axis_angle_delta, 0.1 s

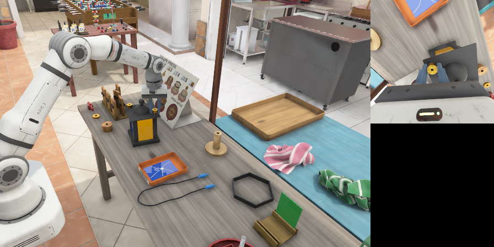R 670 138 180, 0 -1 -100, -86 50 -1, 24. Camera 122 -787 810, 52 66 -55, 80 -60 4

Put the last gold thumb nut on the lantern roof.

position: 0.0 0.0 -0.6; gripper: 0.0
